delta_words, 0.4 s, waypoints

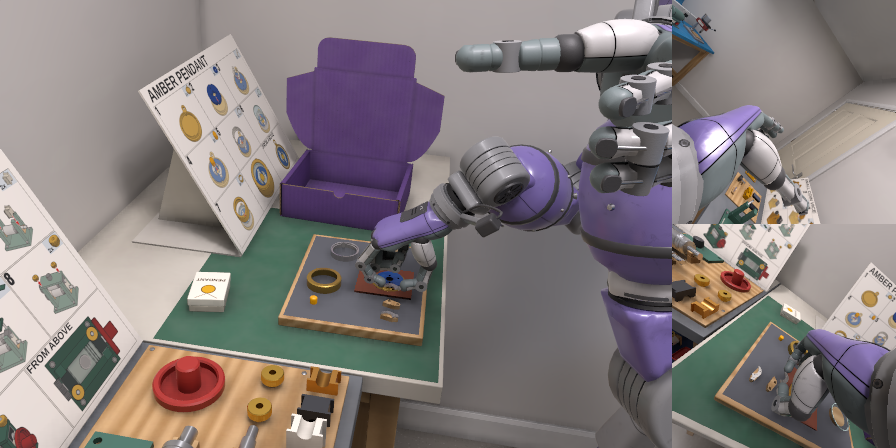R 104 499 729, -4 100 0, -98 -4 19, 9, tips 18 29 106, 18 64 108, 6 44 69, -10 41 62. L 107 82 308, -94 2 -35, -35 3 94, 96, tips 15 12 123, 21 -106 124, 4 -106 125, -13 -107 122. Base. Camera 540, 2 48 88, 100 -5 0

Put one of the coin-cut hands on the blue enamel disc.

R right 5 down 5 away 52 ccw 3 close 2t500502499i500498499m500500500r500500500 L away 1 B500500500
